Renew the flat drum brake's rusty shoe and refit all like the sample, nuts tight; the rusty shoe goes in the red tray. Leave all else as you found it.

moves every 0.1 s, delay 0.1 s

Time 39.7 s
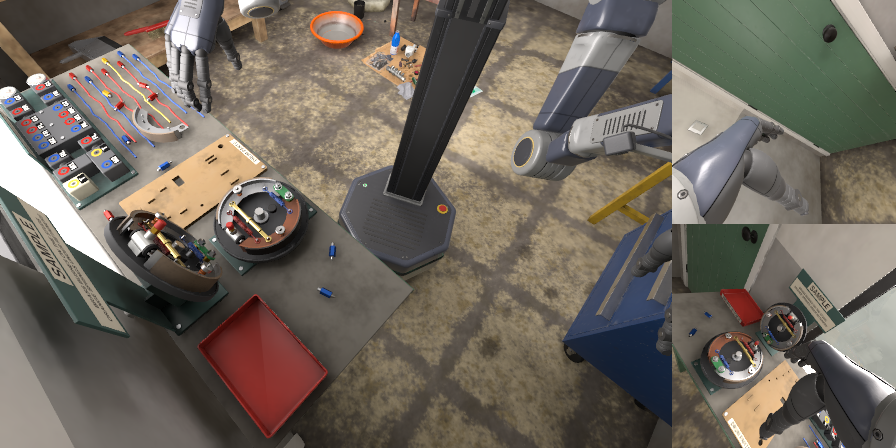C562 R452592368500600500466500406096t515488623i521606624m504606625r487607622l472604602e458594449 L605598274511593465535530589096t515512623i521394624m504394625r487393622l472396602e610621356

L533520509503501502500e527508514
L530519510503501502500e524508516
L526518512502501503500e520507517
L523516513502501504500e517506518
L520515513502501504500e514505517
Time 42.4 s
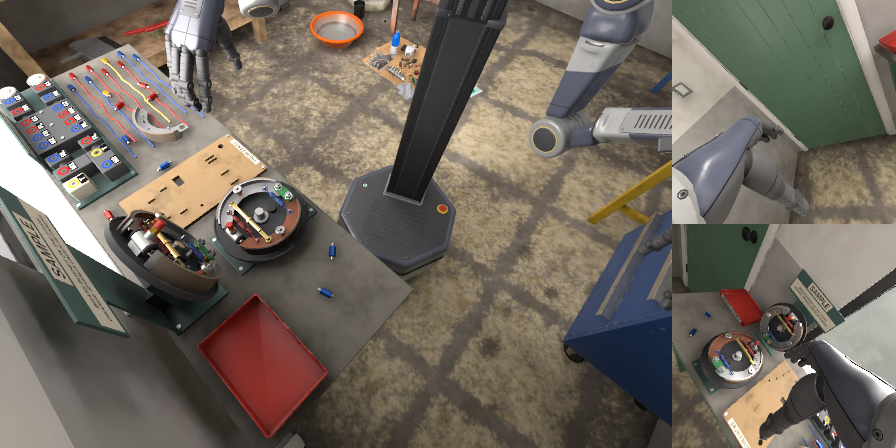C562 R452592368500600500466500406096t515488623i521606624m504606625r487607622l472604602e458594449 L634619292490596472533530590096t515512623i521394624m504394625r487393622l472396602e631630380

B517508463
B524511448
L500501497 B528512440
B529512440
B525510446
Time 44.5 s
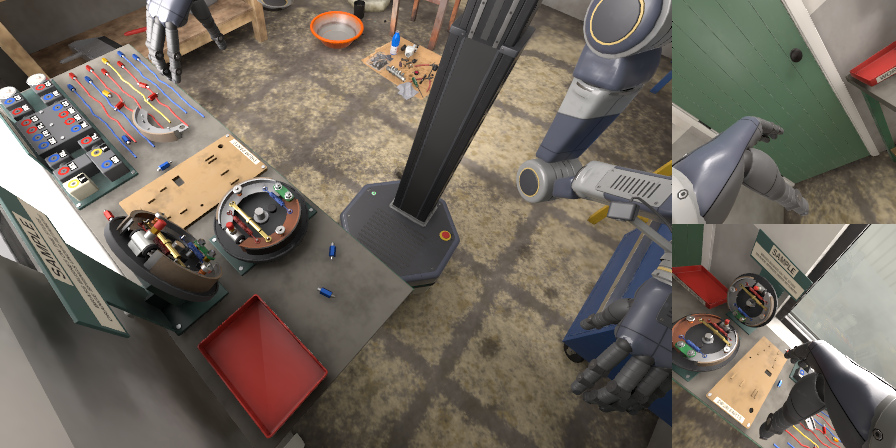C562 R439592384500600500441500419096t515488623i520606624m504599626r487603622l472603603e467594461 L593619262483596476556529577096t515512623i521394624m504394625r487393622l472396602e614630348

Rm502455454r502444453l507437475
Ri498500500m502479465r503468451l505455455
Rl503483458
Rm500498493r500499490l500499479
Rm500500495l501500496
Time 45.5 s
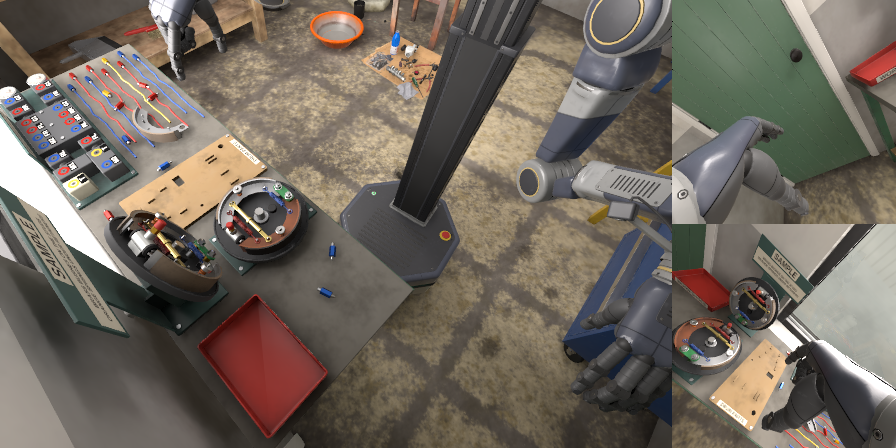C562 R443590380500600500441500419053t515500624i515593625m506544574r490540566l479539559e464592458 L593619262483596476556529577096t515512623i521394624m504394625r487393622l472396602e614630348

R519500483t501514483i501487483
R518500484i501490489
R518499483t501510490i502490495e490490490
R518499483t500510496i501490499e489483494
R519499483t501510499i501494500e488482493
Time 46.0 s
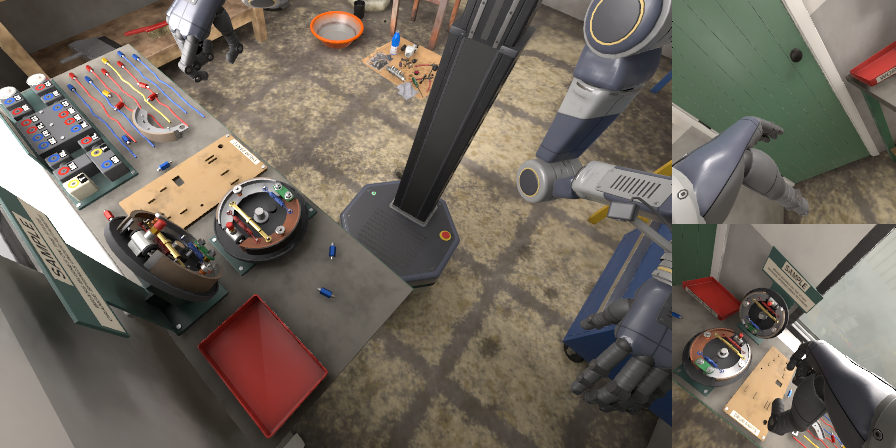C562 R452590372500600500441500419028t517516608i516575608m506544574r490540566l479539560e460589452 L593619262483596476556529577096t515512623i521394624m504394625r487393622l472396602e614630348

R519500483t501509499i501495500e489488487
R518500483t500499499i501497499e490493482
R518501483t500505497i502489495m500500498r500500498l500500498e491495480
R518504483t500499500i500498500m501500500r501500500l501500500e492496480
R517506484t500502501m500500501
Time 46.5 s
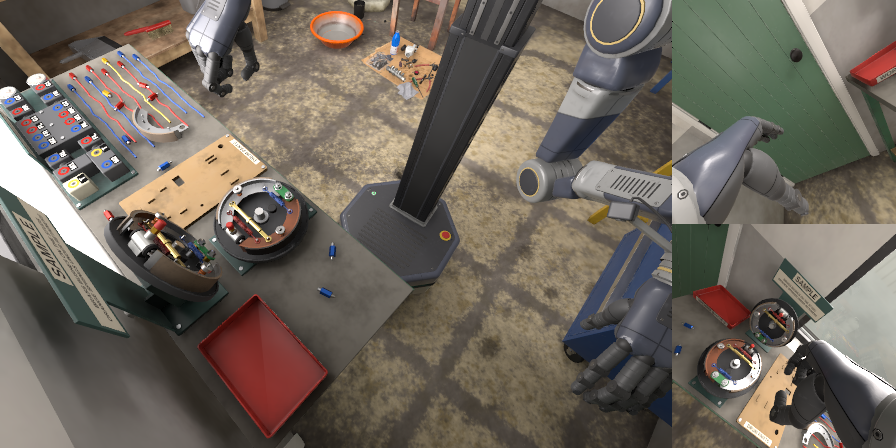C562 R462591362500600500441500419014t517526606i518565607m506544574r490540566l478539559e454583445 L593619262483596476556529577096t515512623i521394624m504394625r487393622l472396602e614630348

R517509485t500501500i499500501m500500501r500500501l500500501
R516512486t501510496i502490495m500500498r500500498l500500498
R514515488t500501500i499501500m500501500r499500500l500500501
R512518490i499504502m500500501l500500501
R510520492r500500501l500500501
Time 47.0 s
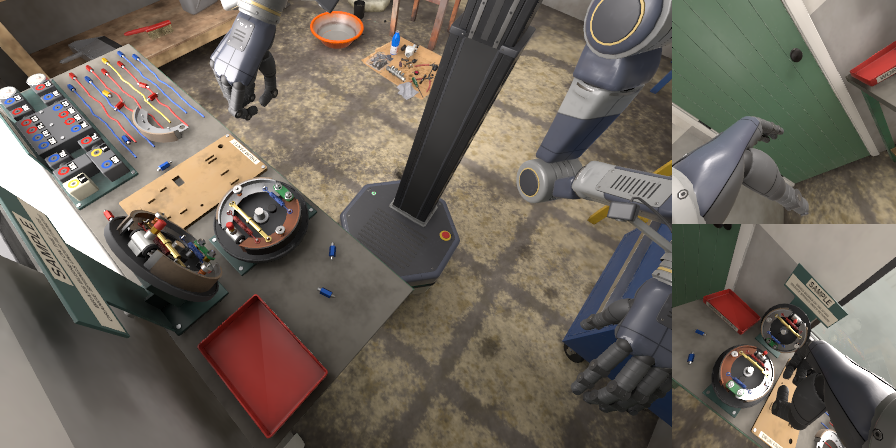C562 R470597354500600500441500419003t518533604i519558605m506544573r490540565l479539558e452584435 L593619262483596476556529577096t515512623i521394624m504394625r487393622l472396602e614630348

R508521493
R505523496i500501500e505511503
R503524498e506511507
R502524499
R502524500
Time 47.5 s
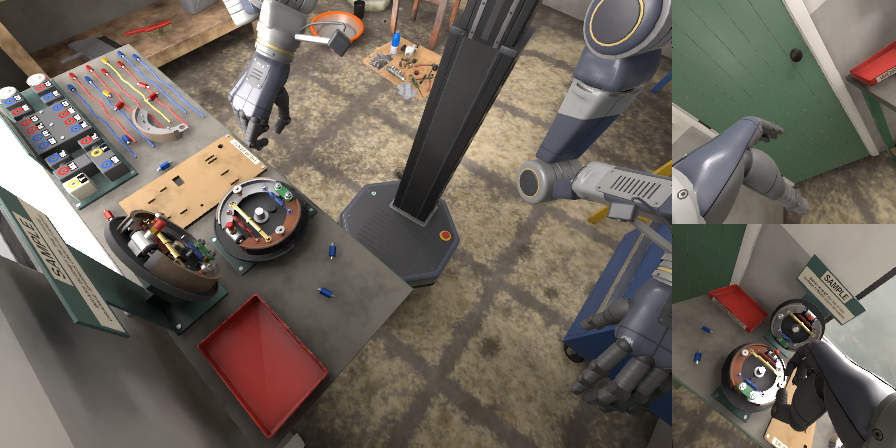C562 R474610350500600500441500419011t517529606i518565608m506543575r490540566l479539559e456592436 L593619262483596476556529577096t515512623i521394624m504394625r487393622l472396602e614630348

R501524501
R500521501e513518509
R500517501
R501511501
R501505501
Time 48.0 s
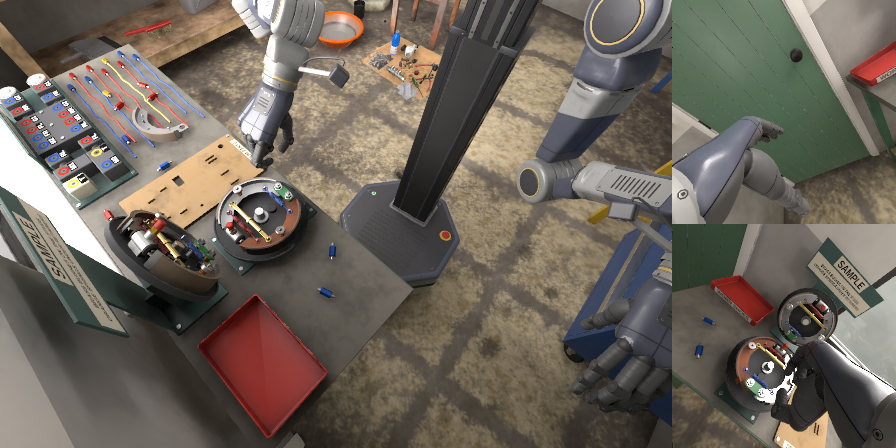C562 R474621350500600500441500419011t517529606i518565608m506543575r490540566l479539559e461598439 L593619262483596476556530577096t515512623i521394624m504394625r487393622l472396602e614630348

hold
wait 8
R500499501
hold
hold
R499495502500507500500
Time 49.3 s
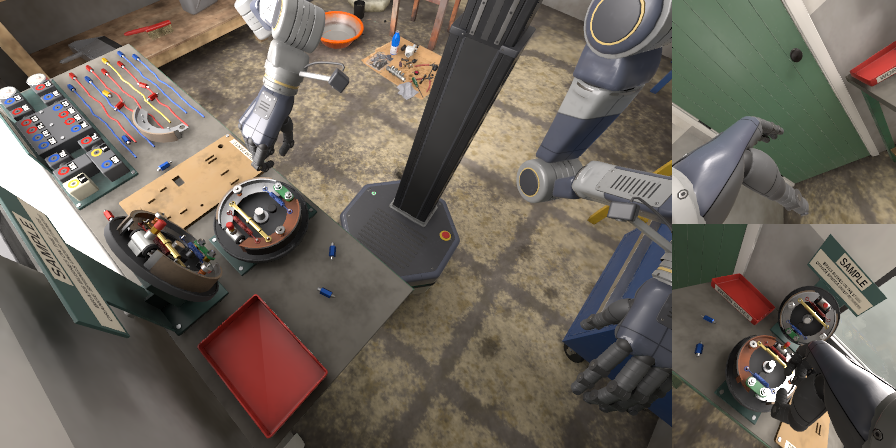C562 R474622350500600500441500419011t517529606i518565608m506543575r490540566l479539559e461599440 L593619262483596476556529577096t515512623i521394624m504394625r487393622l472396602e614630348

R497493502500515500500
R495497501500518500500
R494503501500518500500
R496508502500518500500
R499510501500519501500e502506484
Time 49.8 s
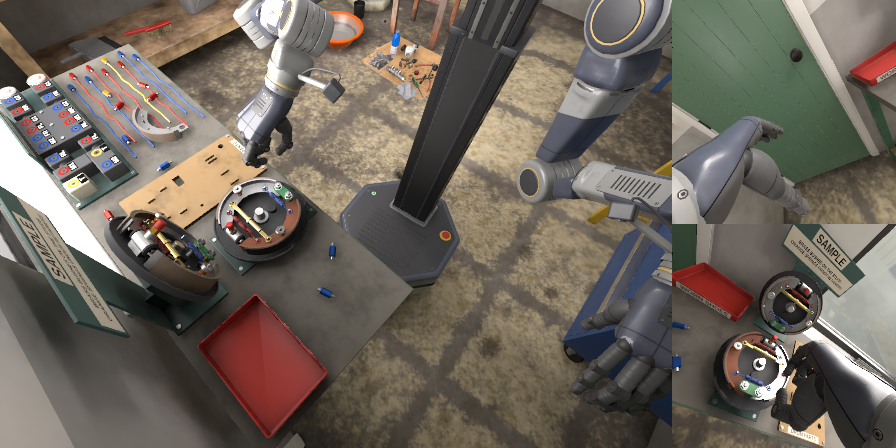C562 R472622351500600500421500438011t517529606i518565608m506543575r490540566l479539559e461601434 L593619261483596476556529577096t515512623i521394624m504394625r487393622l472396602e614630348

R501511501500519501500e502506482
R501511501500518500500
R500511501500518500500
R500510501500518500500
R501510501500518500500e504504484
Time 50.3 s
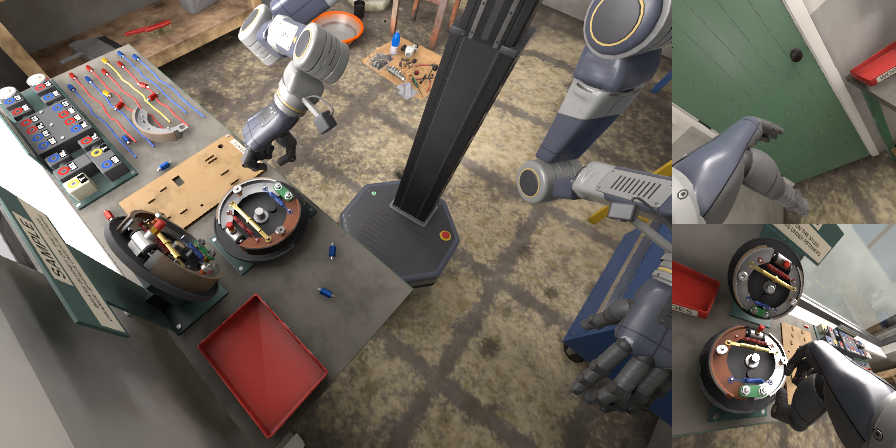C562 R471628351500600500405500469011t517529606i518565608m506543575r490540566l479539559e464605425 L593619262483596476556529577096t515512623i521394624m504394625r487393622l472396602e614630348

R501511500501518500500e490486483
R501511500501517500500e476466481
R500511501500518500500e475460480
R500510501500519500500e482466478
R500510501500518500500e489473479
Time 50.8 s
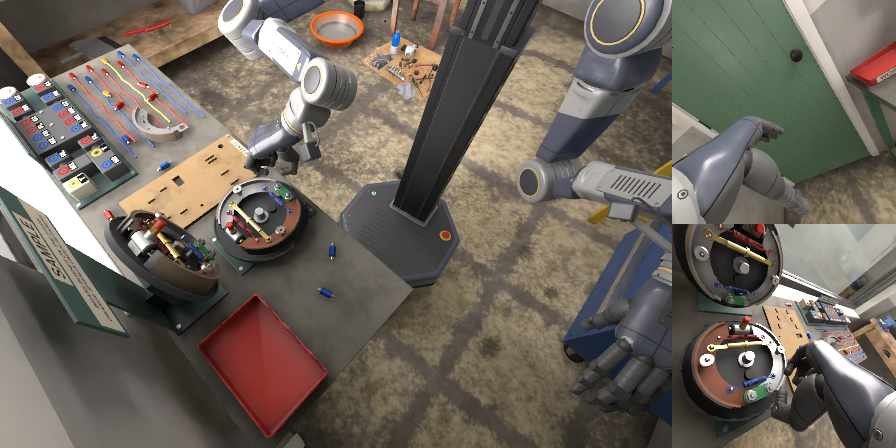C562 R471635351500600500400500503011t517529606i518565608m506543575r490540566l479539559e458595416 L593619261483596476556529577096t515512623i521394624m504394625r487393622l472396602e614630348

R501509501500518500500e493479481
R500508501500517500500e497484482
R500504501500511500500e499491489
R500501501
hold
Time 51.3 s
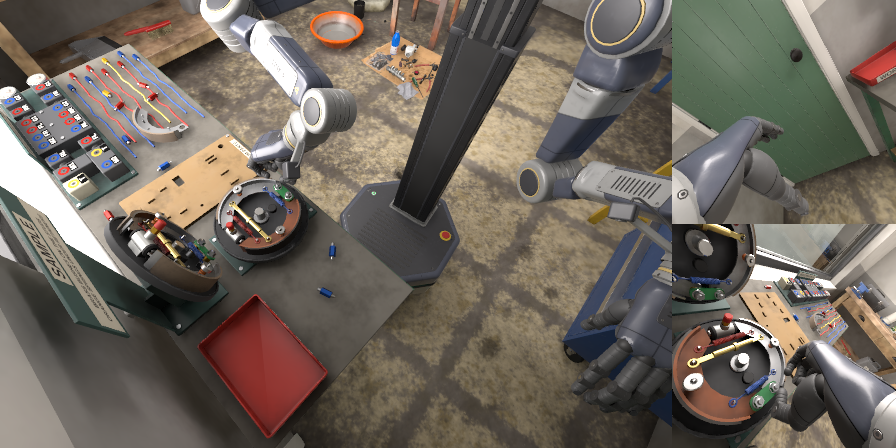C562 R471638351499600500404499529011t517529606i518565608m506543575r490540566l479539559e455585406 L593619261483596476556529577096t515512623i521394624m504394625r487393622l472396602e614630348

hold
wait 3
R501507501e499496498
R501513501e497492497
R501511501e497491496
R501507501e498493497
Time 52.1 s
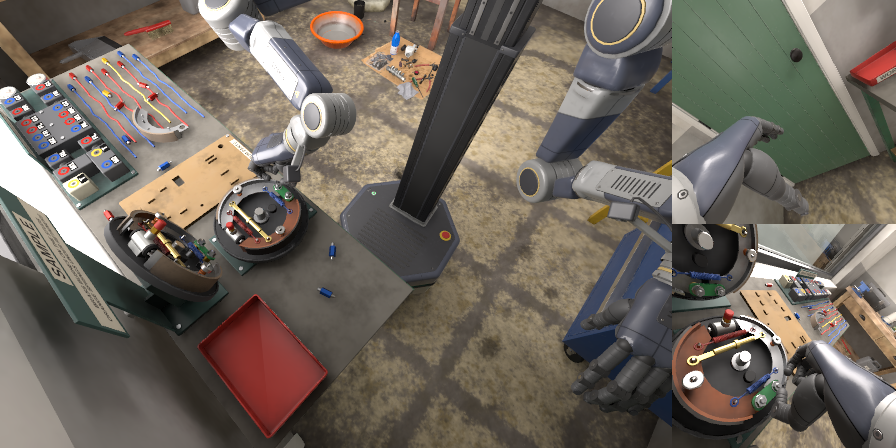C562 R471642351500600500404500529011t517529606i518565608m506543575r490540566l479539559e454583406 L593619262483596476556529577096t515512623i521394624m504394625r487393622l472396602e614630348

R500505501e499494497
R500505501e499494496
R500505501e499497498
R501505501
hold
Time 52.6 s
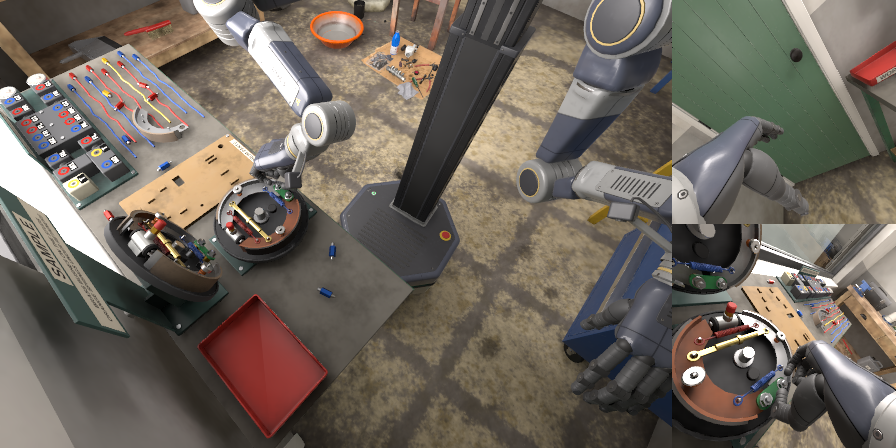C562 R471645351500600500404499529011t517529606i518565608m506543575r490540566l479539559e454580404 L593619262483596476556529577096t515512623i521394624m504394625r487393622l472396602e614630348

hold
R500500501
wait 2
R500498501
R500497501
R500497501
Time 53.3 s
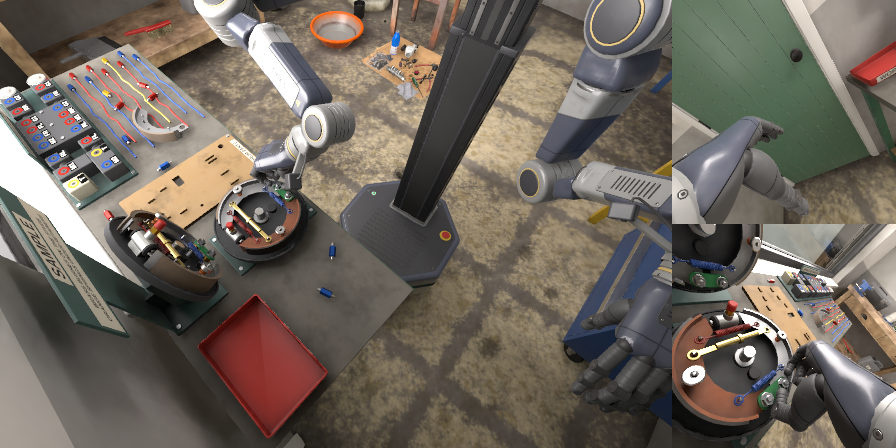C562 R471645351500600500404500529011t517529606i518565608m506543575r490540566l479539559e454581404 L593619262483596476556529577096t515512623i521394624m504394625r487393622l472396602e614630348

hold
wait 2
Rt500505500i500495500
hold
Ri500495500
Rt501498500i501495500
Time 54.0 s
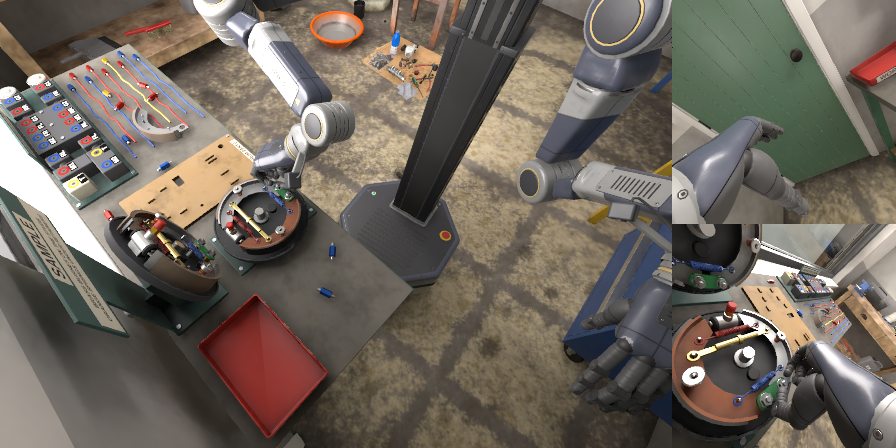C562 R471645351500600500404500529006t517532606i518562608m506543574r490540566l479539559e454581404 L593619262483596476556529577096t515512623i521394624m504394625r487393622l472396602e614630348

Ri501495500
Rt500497500i501495500
Rt500502499i500498498
Rt500507497i501494496m500500497r500500498l500500498
Rt501511495i502492494r500500497l501500497
